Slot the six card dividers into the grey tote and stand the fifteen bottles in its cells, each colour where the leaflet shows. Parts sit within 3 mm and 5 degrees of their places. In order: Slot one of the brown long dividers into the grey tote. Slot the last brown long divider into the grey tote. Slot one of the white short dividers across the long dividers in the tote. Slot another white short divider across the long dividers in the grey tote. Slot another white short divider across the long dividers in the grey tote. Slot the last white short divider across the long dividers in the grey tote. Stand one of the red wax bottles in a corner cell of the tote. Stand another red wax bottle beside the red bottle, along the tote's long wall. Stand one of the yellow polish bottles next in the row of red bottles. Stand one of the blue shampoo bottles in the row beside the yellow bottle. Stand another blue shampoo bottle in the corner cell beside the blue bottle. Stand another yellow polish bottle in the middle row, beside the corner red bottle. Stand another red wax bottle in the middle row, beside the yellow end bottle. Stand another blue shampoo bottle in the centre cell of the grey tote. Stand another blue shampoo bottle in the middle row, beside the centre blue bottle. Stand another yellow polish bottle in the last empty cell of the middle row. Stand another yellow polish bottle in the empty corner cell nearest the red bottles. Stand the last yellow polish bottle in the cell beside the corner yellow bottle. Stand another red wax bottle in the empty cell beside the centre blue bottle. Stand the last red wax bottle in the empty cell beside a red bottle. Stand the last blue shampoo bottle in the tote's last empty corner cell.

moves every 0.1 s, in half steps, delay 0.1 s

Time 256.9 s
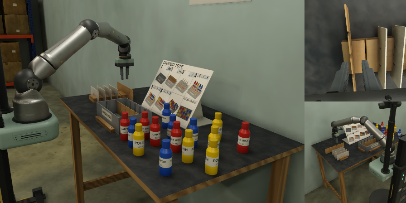C517 R453590676499600499412499452022e419511593

R496534524
R499522506
R500510500
hold
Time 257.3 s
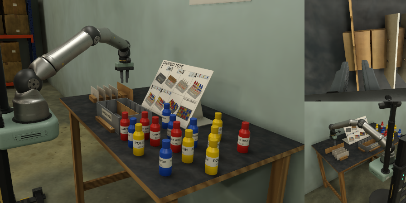C517 R453597681500600499412499452022e419519600

hold
R498516501502502499500
R498536501
R500548500
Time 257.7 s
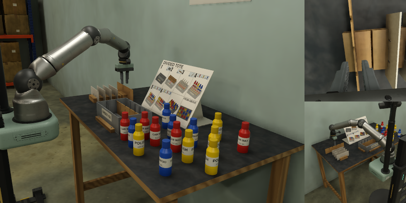C517 R453599681500600500412500453022e419519599

R500548500
R500536500
R500518500
R500508500
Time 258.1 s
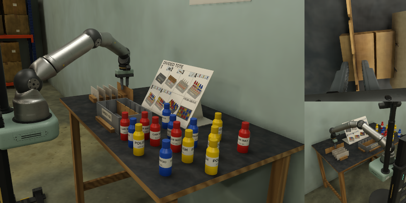C517 R453608681500600500412500453022e420522601

hold
hold
R500498500500500500478
hold
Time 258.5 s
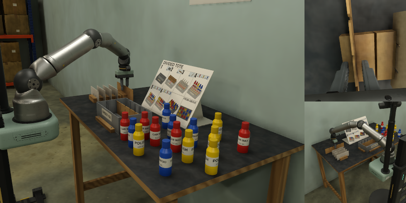C517 R453609681500600500412500453022e420523601

R500500500
hold
R500496500
R500478500
R500456496
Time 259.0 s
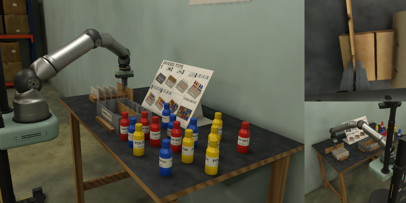C517 R453608681500600500412500453002e420523601

R501440478
R501434457
R503440430
R502452409501498502500
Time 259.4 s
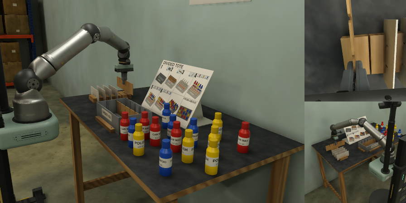C517 R453596676501600501412501453002e419514595

R503462399
R504470396e492436415
R503478395498498501500
R504482394
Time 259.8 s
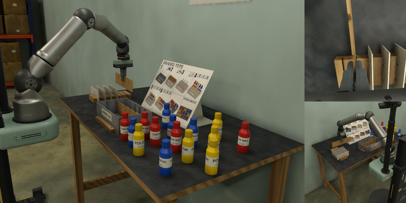C517 R454587652500600501412501452002e417494573

R503484395501498502500
R503486392
R505486391
R504486394500498500500
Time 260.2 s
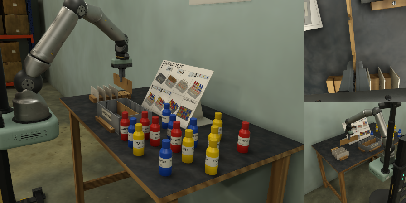C517 R455584628500600502413501451002e409484557

R504486394501498502500
R503486392499498503500
R503488392
R503488395500498500500
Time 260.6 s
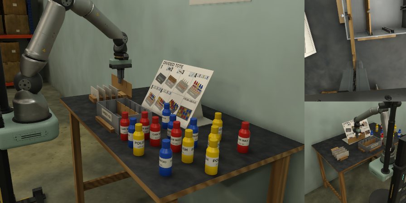C517 R456581603499600503414500449002e399477545

R504490394
R503494392
R504500394499498503500
R504506396
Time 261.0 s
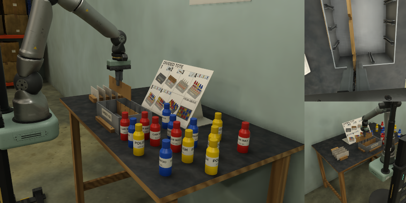C517 R456579580499600503414500448002e389473539

R504516412
R502526435
R501532464
R502530487
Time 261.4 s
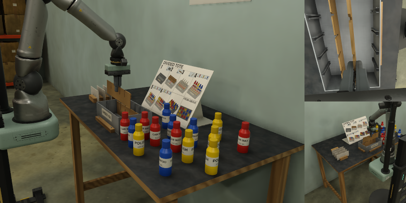C517 R457582563498600503415500448002e388473536

R499518498
hold
hold
hold
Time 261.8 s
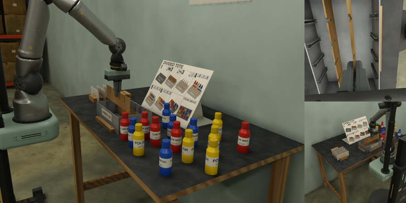C517 R457586562498600503415499448002e390474536

R503510501
R503520501
R503518498
R502514496
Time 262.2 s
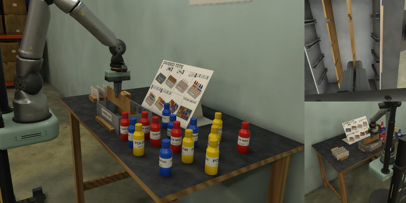C517 R457589562498600503415499448002e392474535

R501512497
R502512499
R500516500499500498500
R498524501498498497500
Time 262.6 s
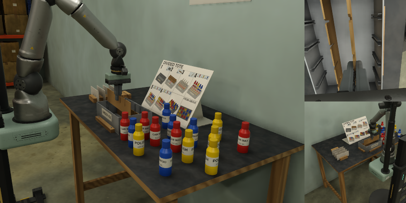C517 R458591561498600503415499448002e394475535

R498532504498498497500
R499540503498500497500
R498546501
R500548500
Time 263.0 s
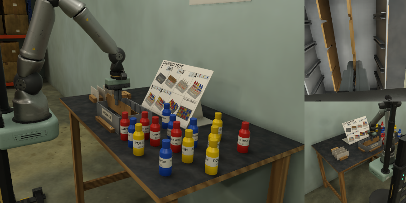C517 R457598562500600501415501447002e398476535

R500542500
R500534500
R500522500
R500512500
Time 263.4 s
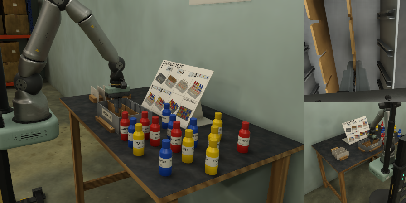C517 R457609562500600501415501447002e406480536

hold
hold
R500500500500500500500
hold
hold
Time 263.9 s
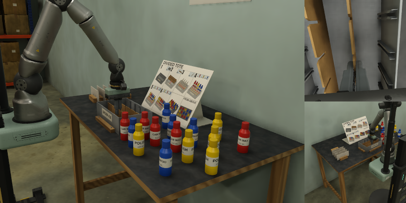C517 R457609562501600501415501448002e406480536

hold
R500500500500500500520
hold
hold
hold
